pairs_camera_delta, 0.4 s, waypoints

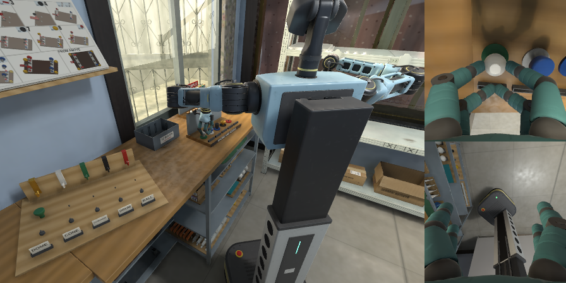R 561 -191 1100, -1 86 52, 83 30 -48, 112, tips 19 -66 131, 19 66 131, -19 66 131, -19 -66 131. L -37 -57 1267, -1 85 52, 53 -44 73, 24, tips 19 20 131, 19 -20 130, -19 -7 127, -19 6 126. Base. Camera 676, 0 -86 -52

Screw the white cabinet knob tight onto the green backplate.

R: position x=+0 y=+0 z=+1 rotation rx=+0.0 ry=+0.0 rz=-0.1 index index_x=+0 index_y=+0 index_z=+0 middle middle_x=+0 middle_y=+0 middle_z=+0 ring ring_x=+0 ring_y=+0 ring_z=+0 | L: position x=-16 y=+7 z=-6 rotation rx=-0.4 ry=+52.3 rz=+31.5 grip=-15 thumb thumb_x=+0 thumb_y=-13 thumb_z=-4 index index_x=+0 index_y=+20 index_z=-8 middle middle_x=+0 middle_y=+5 middle_z=-3 ring ring_x=+0 ring_y=-5 ring_z=-3 | base forward=+0 left=+0 turn_left=+0.0
